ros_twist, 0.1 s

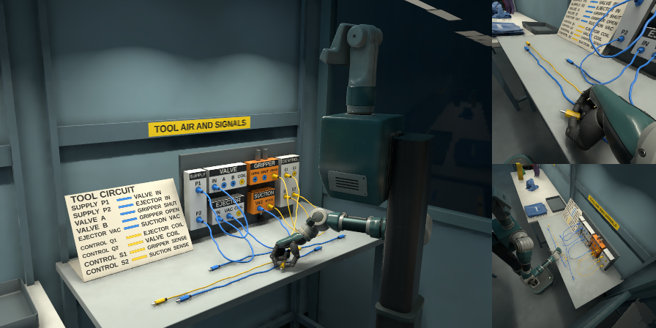R 329 -86 6, -10 46 -88, 96 29 4, 1, tips 18 34 106, 19 57 108, 7 44 65, -10 41 57, -21 41 52. Base. Camera -340 1050 661, 58 -79 -21, -81 -59 1

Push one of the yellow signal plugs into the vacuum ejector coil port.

twist: {linear: {x: 0.033, y: -0.023, z: 0.135}, angular: {x: 0.08, y: 0.07, z: -0.61}}
gripper: {position: 0.000}
thumb: {thumb_x: 0.000, thumb_y: 0.000, thumb_z: 0.000}
index: {index_x: 0.000, index_y: 0.000, index_z: 0.000}
middle: {middle_x: 0.000, middle_y: 0.010, middle_z: -0.015}
ring: {ring_x: 0.000, ring_y: 0.000, ring_z: 0.000}
little: {little_x: 0.000, little_y: 0.000, little_z: 0.000}
cmd_vel: {linear: {x: 0.000, y: 0.000}, angular: {z: 0.00}}
